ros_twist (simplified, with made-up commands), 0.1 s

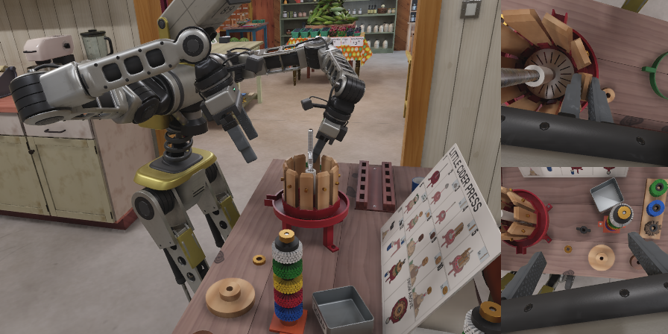R 426 -296 1126, 37 20 -91, 48 -87 0, 110. L 419 43 966, -41 -10 -90, -25 97 0, 11. Base. Camera 802 -896 1394, -49 77 -41, 86 51 -6

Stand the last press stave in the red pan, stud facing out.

right_twist: {linear: {x: 0.000, y: 0.000, z: 0.000}, angular: {x: 0.00, y: 0.00, z: 0.00}}
right_gripper: {position: 0.110}
left_twist: {linear: {x: 0.000, y: 0.000, z: -0.008}, angular: {x: 0.00, y: 0.00, z: 0.00}}
left_gripper: {position: 0.008}
cmd_vel: {linear: {x: 0.000, y: 0.000}, angular: {z: 0.00}}
